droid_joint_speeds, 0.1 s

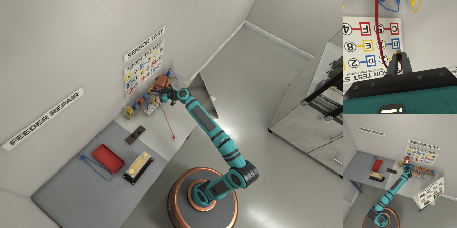R joints 17 -5 98 61 40 -77, 776 -90 300, 89 31 -34, -38 92 -13, 12. Camera 302 538 1339, 22 -48 -85, -77 -62 15

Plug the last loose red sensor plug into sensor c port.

[-0.02, 0.31, -0.10, -0.01, -0.01, 0.02, 1.00]
